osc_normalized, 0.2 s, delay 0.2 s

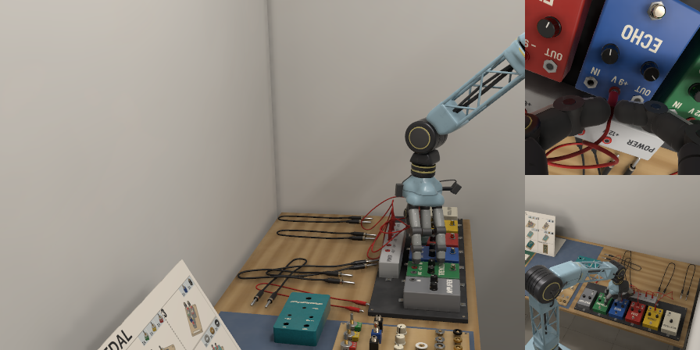R 566 -106 82, 8 0 -100, -49 87 -4, 2, tips 0 -14 159, 30 95 176, 0 12 159, -30 95 176. Base. Camera 241 1500 722, 41 -87 -27, -91 -41 -5

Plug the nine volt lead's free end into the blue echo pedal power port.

[-0.002, 0.002, -0.024, 0.000, 0.000, 0.000, 1.00, 0.000, 0.000, 0.000, 0.000, 0.000, 0.000, 0.000, 0.000, 0.000, 0.000, 0.000, 0.000, 0.000, 0.000, 0.000]
